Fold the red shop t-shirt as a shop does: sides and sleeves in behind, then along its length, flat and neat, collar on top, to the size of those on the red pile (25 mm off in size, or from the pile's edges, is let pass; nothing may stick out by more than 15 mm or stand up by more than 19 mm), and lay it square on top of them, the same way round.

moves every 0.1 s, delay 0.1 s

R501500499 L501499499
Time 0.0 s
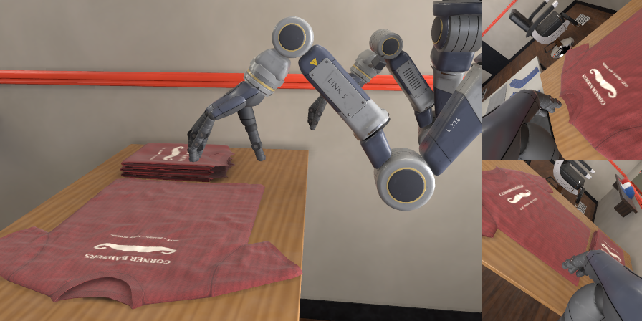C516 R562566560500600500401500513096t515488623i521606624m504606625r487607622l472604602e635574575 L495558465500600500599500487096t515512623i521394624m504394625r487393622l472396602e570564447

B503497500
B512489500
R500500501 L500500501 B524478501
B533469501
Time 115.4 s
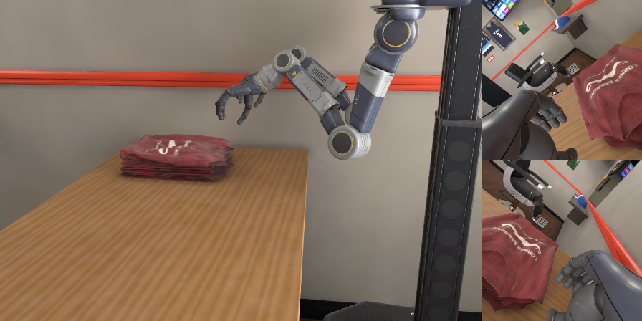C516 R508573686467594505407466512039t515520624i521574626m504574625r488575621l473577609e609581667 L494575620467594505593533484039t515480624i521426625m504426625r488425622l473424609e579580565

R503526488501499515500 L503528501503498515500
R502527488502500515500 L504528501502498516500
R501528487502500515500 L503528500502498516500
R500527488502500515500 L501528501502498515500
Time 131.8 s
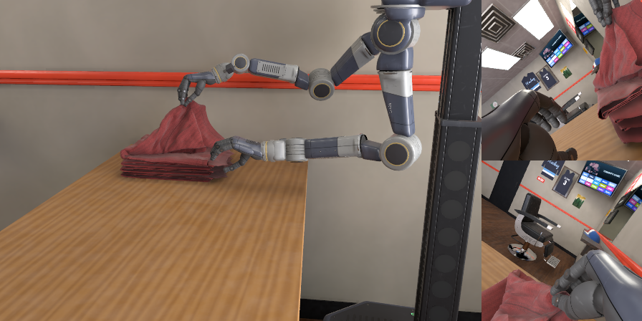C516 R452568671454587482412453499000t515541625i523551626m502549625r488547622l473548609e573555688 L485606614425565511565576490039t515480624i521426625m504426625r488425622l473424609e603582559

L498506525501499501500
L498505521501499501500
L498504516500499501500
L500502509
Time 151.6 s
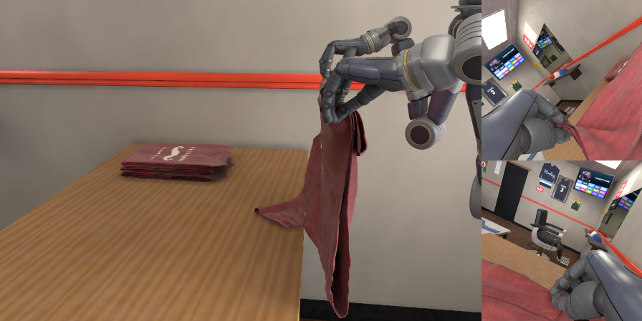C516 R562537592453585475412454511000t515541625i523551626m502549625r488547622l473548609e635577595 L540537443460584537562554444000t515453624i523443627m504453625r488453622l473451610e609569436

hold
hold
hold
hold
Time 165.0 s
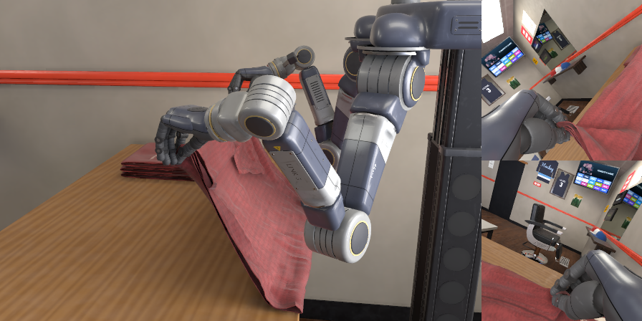C516 R496557603453585475412455511000t515541625i523551626m502549625r488547622l473548609e568597605 L472557454460584537562554443000t515453624i523443627m504453625r488453622l473451610e541589446

B515500500
B514500500
B514500500
B513500500
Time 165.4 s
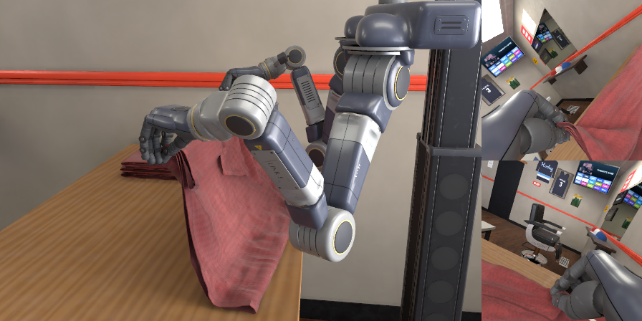C516 R489557604453585475412455512000t515541625i523551626m502549625r488547622l473548609e562597606 L465557455460584537562554443000t515453624i523443627m504453625r488453622l473451610e535589447

B513500500
B512500500
B512500500
B512500500
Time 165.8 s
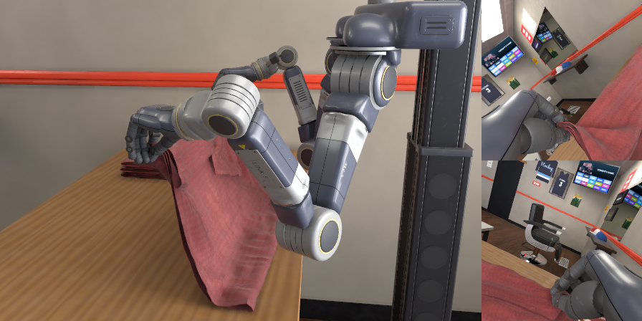C516 R484557605453585475412455512000t515541625i523551626m502549625r488547622l473548609e557597607 L461557456460584537562554443000t515453624i523443627m504453625r488453622l473451610e529589448

B511500500
B510500500
B510500499
B509500499
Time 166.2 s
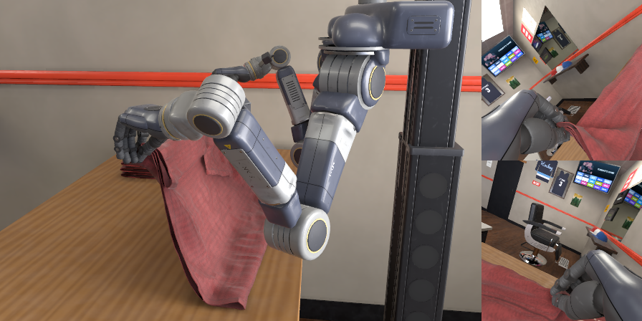C516 R479557606453585475412455512000t515541625i523551626m502549625r488547622l473548609e552597608 L455557457460584537562554443000t515453624i523443627m504453625r488453622l473451610e524589449

B508500500
B508500500
B507500500
B506500500
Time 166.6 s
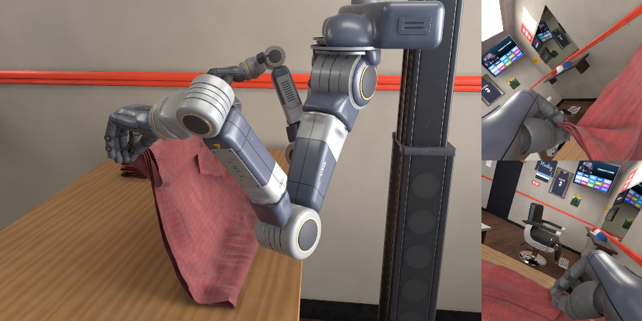C516 R476557606453585475412455512000t515541625i523551626m502549625r488547622l473548609e549597608 L452557457460584537562554443000t515453624i523443627m504453625r488453622l473451610e521589450

B506500500
B506500500
B505500500
B503500500
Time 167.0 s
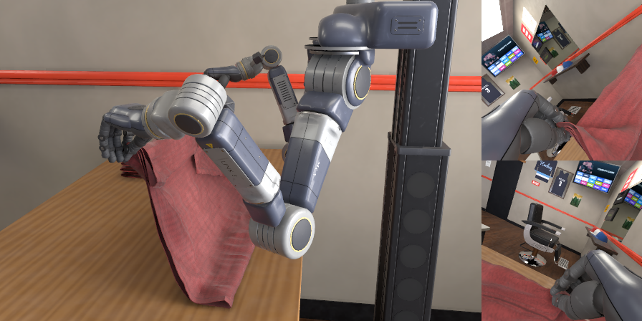C516 R473557607453585475412455512000t515541625i523551626m502549625r488547622l473548609e546597609 L450557457460584537562554443000t515453624i523443627m504453625r488453622l473451610e519589450

B503500500
hold
B502500500
hold
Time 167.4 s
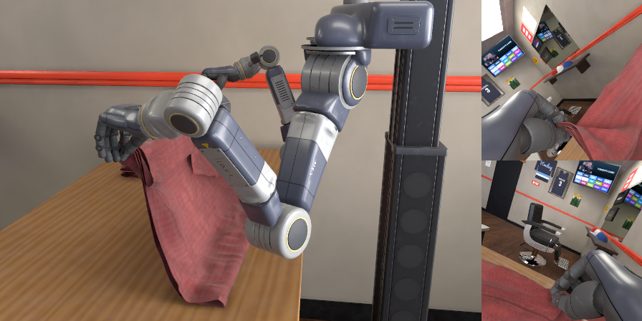C516 R472557607453585475412455512000t515541625i523551626m502549625r488547622l473548609e545597609 L449557458460584537562554443000t515453624i523443627m504453625r488453622l473451610e518589450

hold
hold
hold
hold
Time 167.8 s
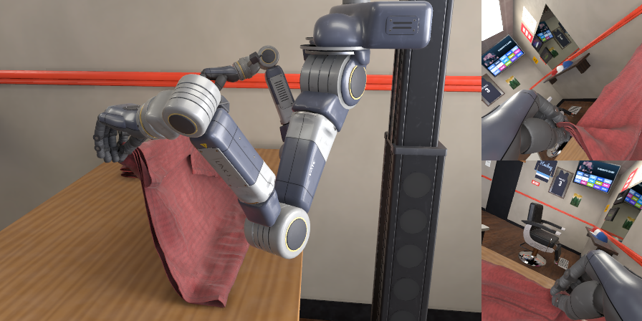C516 R472557607453585475412455512000t515541625i523551626m502549625r488547622l473548609e545597609 L448557458460584537562554443000t515453624i523443627m504453625r488453622l473451610e517589450

hold
hold
R499502501 L499502501
R496505501500500499500 L497504501
R495506501 L495506501
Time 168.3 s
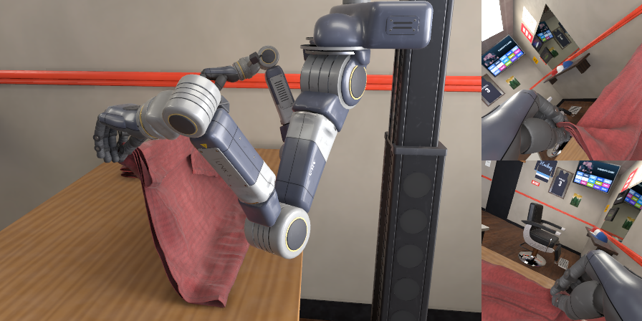C516 R471557607453585475412455512000t515541625i523551626m502549625r488547622l473548609e545597608 L448557458460584537562554443000t515453624i523443627m504453625r488453622l473451610e518589451

R494507501 L494507501500499500500
R494508502501500499500 L494508501
R493508502 L494508501
R492509502500500499500 L493509502499499500500
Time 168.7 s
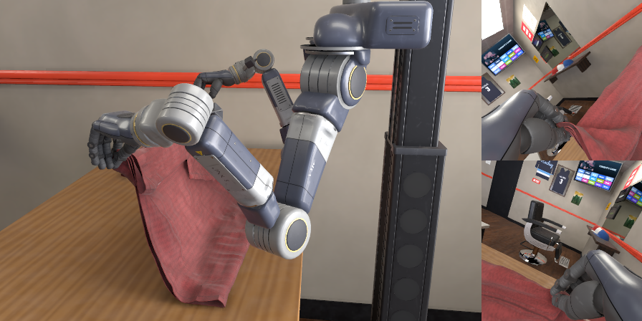C516 R467561608455586476411456511000t515541625i523551626m502549625r488547622l473548609e546598607 L444561458460584537562554444000t515453624i523443627m504453625r488453622l473451610e518590452

R492510502500500499500 L492510502
R491510502500501498500 L491510502
R490510502 L491511502500499500500
R490511502501500499500 L490512502
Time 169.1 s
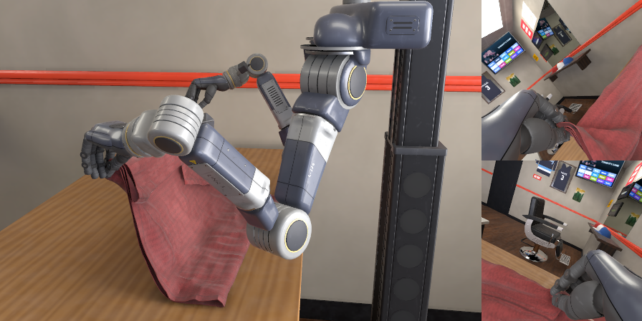C516 R463566608457587476410459512000t515541625i523551626m502549625r488547622l473548609e547598605 L440566459460584536563554444000t515453624i523443627m504453625r488453622l473451610e519591454

R490512502501500499500 L490512502500499500500
R489513503500500498500 L490512502
R489513503500500498500 L489513501499499500500
R488513502 L489513502
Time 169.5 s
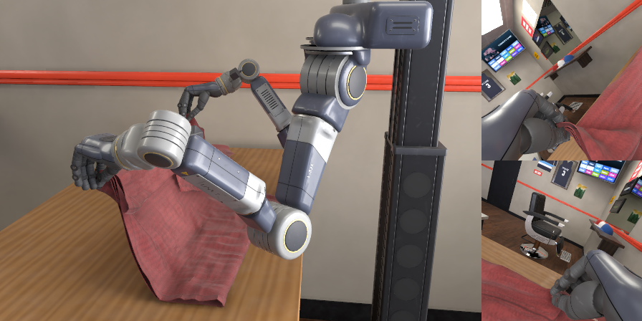C516 R458571609459588476409461511000t515541625i523551626m502549625r488547622l473548609e547599604 L435572460460584535564554445000t515453624i523443627m504453625r488453622l473451610e519592456

R488514502501501499500 L488513502500499500500
R488515503 L488514502
R488514503500500499500 L488515502500499500500
R488514502 L488515503500498500500
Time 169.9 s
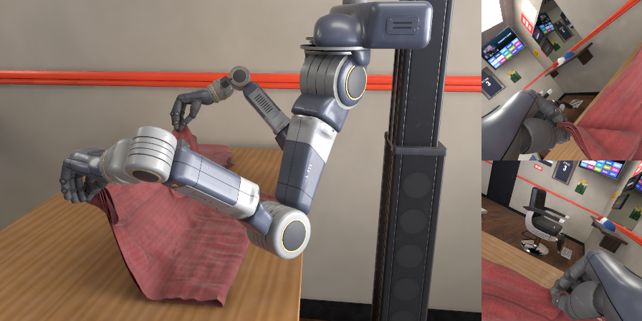C516 R452579610461589477408463511000t515541625i523551626m502549625r488547622l473548609e547599603 L429579461460585535565553446000t515453624i523443627m504453625r488453622l473451610e518593458

R487515502 L488514503
R487516503 L487515502
R487515503 L487515502
R487515502 L487515502500499500500
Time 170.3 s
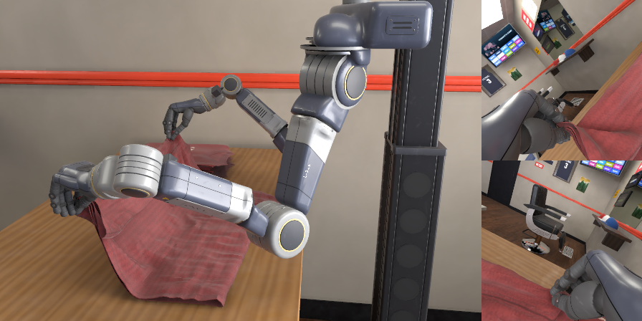C516 R445586611461589477408463511000t515541625i523551626m502549625r488547622l473548609e547599603 L423586462459585534566553446000t515453624i523443627m504453625r488453622l473451610e518593459

R487515502 L487515502
R488515503 L487515502499499501500
R488515503 L487515502499498501500
R487516503 L488515502
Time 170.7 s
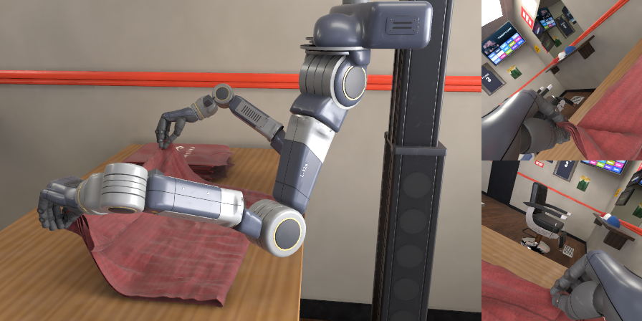C516 R440592612461589477408463511000t515541625i523551626m502549625r488547622l473548609e546599603 L417592463459585533566553447000t515453624i523443627m504453625r488453622l473451610e516593460

R487516503 L488515502500499500500
R488515502 L488515502
R489515502500501501500 L488514502500499501500
R489515502 L488514502
